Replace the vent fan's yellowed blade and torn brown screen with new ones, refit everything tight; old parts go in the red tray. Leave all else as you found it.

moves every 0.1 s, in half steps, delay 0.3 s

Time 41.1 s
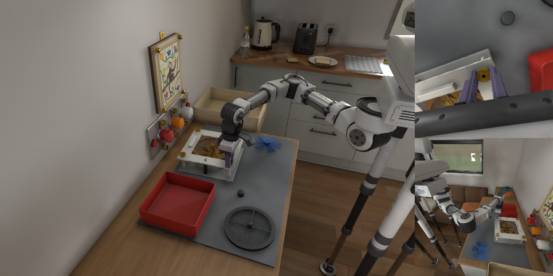C535 R521680460500600500460500408022e589622521

R500500497500416500500
R502500499500394500500
R502500499500390500500
R500500500500390500500
R500500500500390500500e497516500
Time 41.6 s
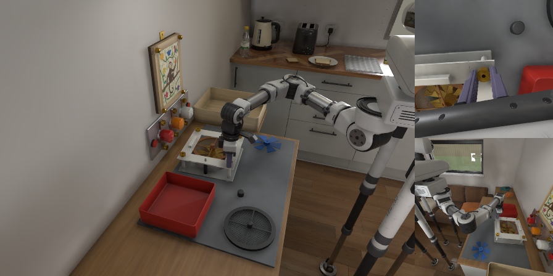C535 R521680460500600500498500400022e589622521

R500498500502390499500
R500498500502390499500
R500498500500390500500
R500498500500390500500
R500498500502390499500
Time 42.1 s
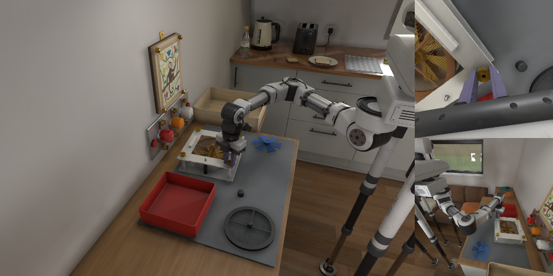C535 R522680460500600500582500443022e589625521

R498498501502392499500
R498498501502392499500
R498498501502390499500e496510498
R498498501502390499500
R498498501502390499500
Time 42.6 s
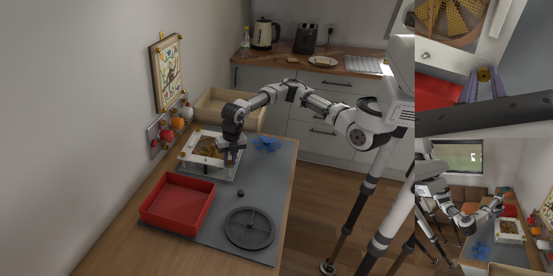C535 R522680460500600499593500536022e589626521

R497498500502390499500
R497498500502398499500
R497496500500434500500
R497494500
hold
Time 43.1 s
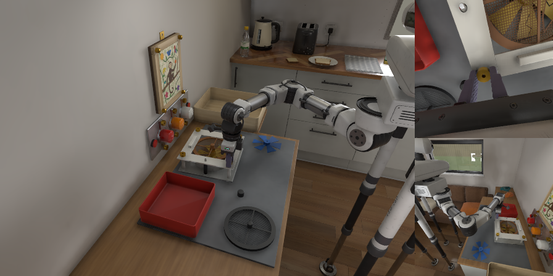C535 R522680460501600500522500598022e589628521

hold
hold
R499482498498508501500
R498468494498520501500
R493466473501558502500
R488476449500596500500
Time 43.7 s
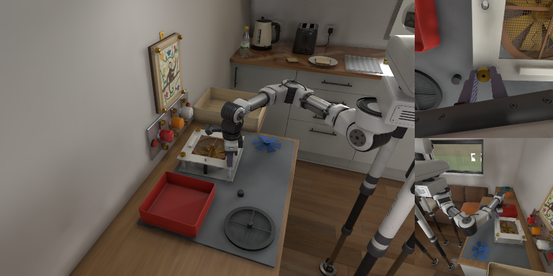C535 R522679460501600500502500600022e588628521

R488490435498614501500e457484467
R487502433498618501500e455494466
R488516435498620501500
R488528439498620501500
R491544453500618500500
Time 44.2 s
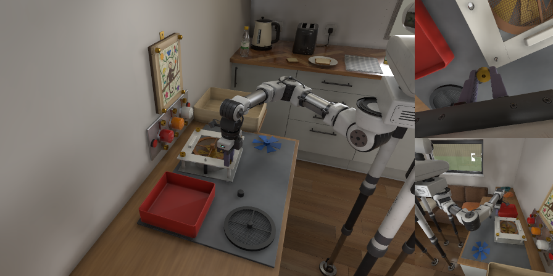C535 R520673451500600500558500582022e583623516

R493556470500618500500
R495566486500620503500
R498570497500616503500e498532501
R500568500498598501500e497538500
R500562500498574501500
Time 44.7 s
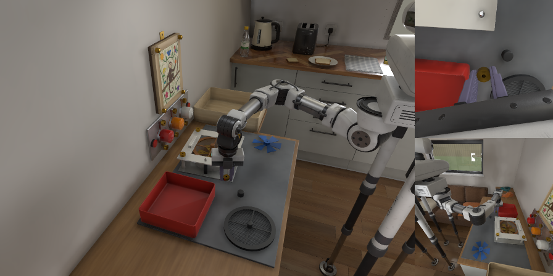C535 R517682438501600500599499490022e574624509

R500546500500542500500
R500530500500516500500
R500514500
hold
hold
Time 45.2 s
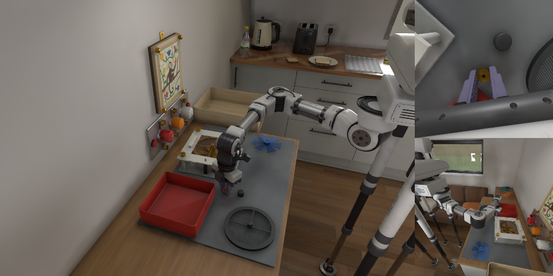C535 R517698437500600500565500424022e573631509

R500500500500500500518
hold
hold
hold
hold
hold
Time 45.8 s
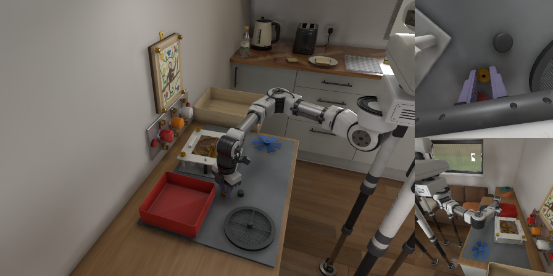C535 R517700437500600500564500423028e573632509

R500496500
R500474500500508500500
R500446500500522500500
R500424500500556500500
R500416503500590500500
R488418511500608500500
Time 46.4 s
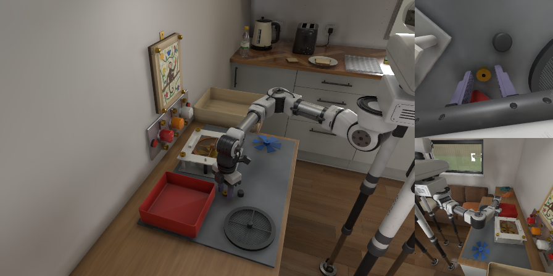C535 R517698437500600500562500422040e573631509

R475426523500610500500
R455446537500610500500
R442466549500610500500e499480496
R434484555500612500500e494492492
R433494558500612500500
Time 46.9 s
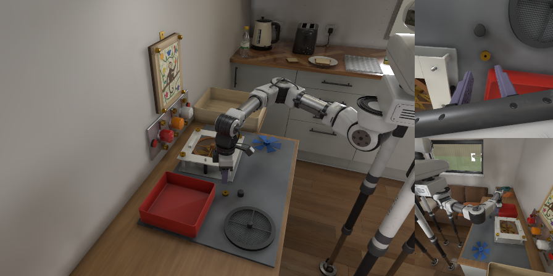C535 R515678440500600500492500400040e574620509

R432498559501610502500
R432498559501610502500
R433500558500610503500
R433500558498610501500
R432500559500610500500
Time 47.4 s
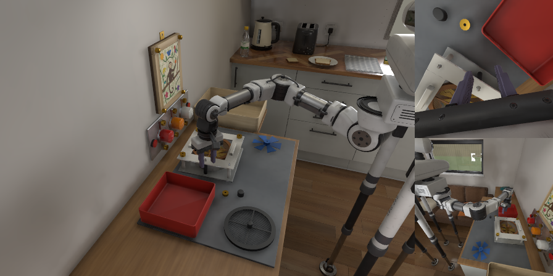C535 R498673454500600500412500453040e572616506

R432498556500610500500
R440498550501610502500
R452498542501602502500
R471500525501566502500
hold
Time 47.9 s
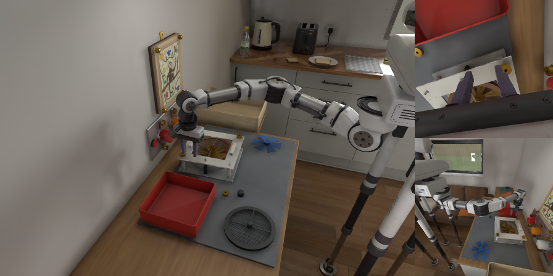C535 R480673469501600500412501548040e566616498

R500500500501504502500
hold
hold
R500516500500492500500
R501532502500484500500
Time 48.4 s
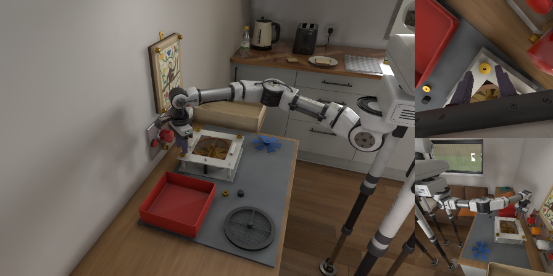C535 R474673474500600500446500584040e562616493

R502540503499482498500
R501534504500482500500
R500520503
R501506502500496500500
hold
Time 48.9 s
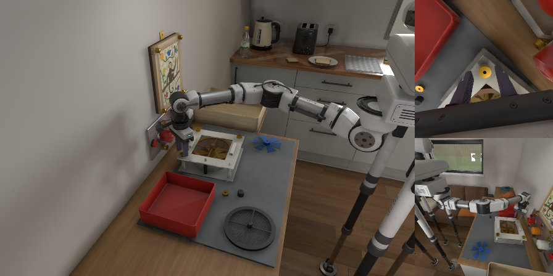C535 R474678474500600500439500579040e562619494

R500500500
R499500498500500500460
hold
R500500500
hold
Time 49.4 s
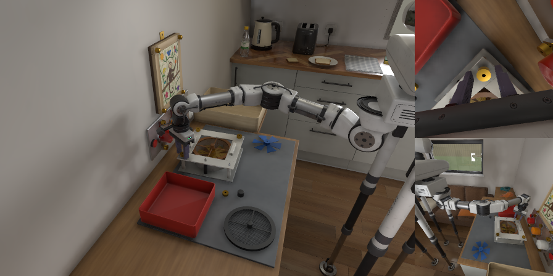C535 R474681475500600500435500576040e563620495

hold
hold
R500500500500492500500
R500500500500454500500
R500500500500410500500
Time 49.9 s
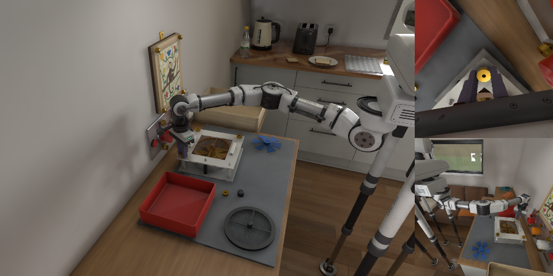C535 R474681475500600500435500576023e562620494

R500500500500386500500
R500500500500382500500
R500500500500382500500
R500500500500382500500
R500500500501382502500
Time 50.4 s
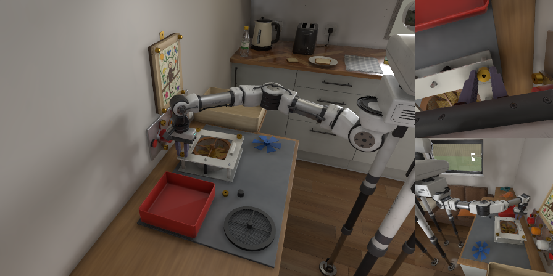C535 R474681475500600500403500523022e562621495

R500500500501382502500
R500500500501382502500
R500500500500382500500
R500500500500382500500
R500500500501382502500
